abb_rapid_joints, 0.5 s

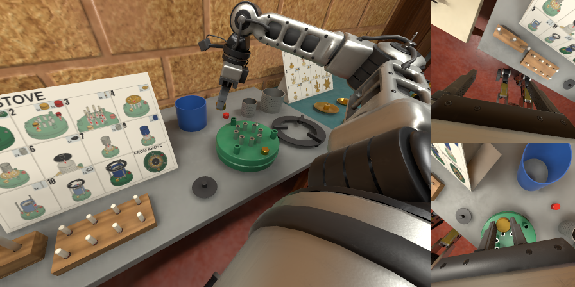R joints 123 83 -107 104 -79 90 -17, 408 -402 184, 20 15 -97, 63 -78 1, 29. L joints 133 47 -108 104 121 -98 54, 393 209 274, 0 0 -100, 0 -100 0, 110. Torso joints 318. Base. Head -46 41. Camera 99 -60 419, 52 -54 -66, -72 -70 0
T_ROB_R: MoveAbsJ [122.6,83.3,-107.4,103.9,-78.6,89.6,-17.3], vmax, fine, tool0;
T_ROB_R: g_MoveTo 29.3;
T_ROB_L: MoveAbsJ [132.9,47.3,-108.0,103.6,120.9,-97.7,53.9], vmax, fine, tool0;
T_ROB_L: g_MoveTo 110.0;
Set_torso [318.3];
Set_base [0.0,0.0,0.0];
Set_head [-45.9,41.2];

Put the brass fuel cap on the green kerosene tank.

T_ROB_R: MoveAbsJ [122.5,105.7,-104.3,121.9,-83.0,95.5,-20.0], vmax, fine, tool0;
T_ROB_R: g_MoveTo 19.4;
T_ROB_L: MoveAbsJ [132.9,47.3,-107.9,103.6,120.9,-97.8,53.9], vmax, fine, tool0;
Set_base [-0.1,0.0,0.0];
Set_head [-45.8,41.2];
